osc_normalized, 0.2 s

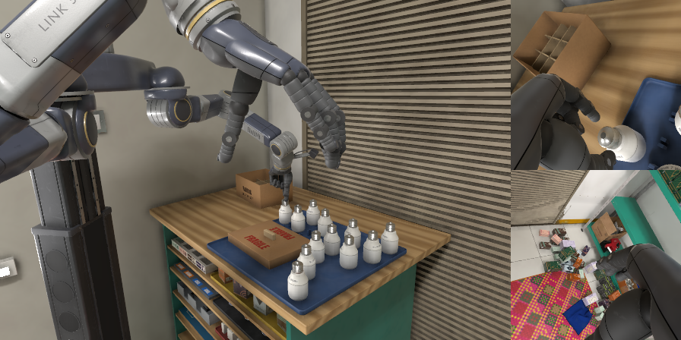R 482 -344 435, 0 0 -100, 100 0 0, 96, tips 15 -12 123, 21 106 124, 4 106 125, -13 107 122, -28 104 102. L 382 449 113, 0 0 -100, 25 -97 0, 23, tips 15 -20 124, 15 -73 126, 6 -43 74, -10 -40 66, -21 -39 60. Base. Camera 540 -701 510, -22 94 -25, 98 21 -4

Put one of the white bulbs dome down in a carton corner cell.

[0.000, 0.000, 0.000, 0.000, 0.000, 0.000, -1.00, 0.000, 0.000, 0.000, 0.000, 0.000, 0.000, 0.000, 0.000, 0.000, 0.000, 0.000, 0.000, 0.000, 0.000, 0.000, 0.002, 0.002, -0.094, 0.000, 0.000, 0.000, 0.52, 0.000, 0.000, 0.000, 0.000, 0.000, 0.000, 0.000, 0.000, 0.000, 0.000, 0.000, 0.000, 0.000, 0.000, 0.000, 0.000, 0.000, 0.000]
